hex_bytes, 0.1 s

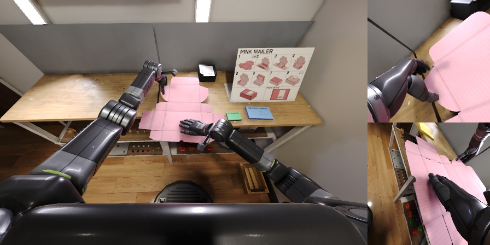R 56 608 317, -3 100 5, -72 -6 69, 32, tips 55 104 74, 27 145 96, 4 157 97, -18 145 96, -39 121 88. L -127 536 638, 0 100 -1, -5 -1 -100, 75, tips 15 -1 125, 21 -92 125, 4 -92 125, -13 -92 121, -27 -92 108. Base. Head 0 54. Camera 587, 0 83 56, 100 0 0

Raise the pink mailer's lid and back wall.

800800800800800800D348008008008008008008008008008007F680E8008008007FF8578047E3804804375800800800800800800800800800800800800800800800800800800800800
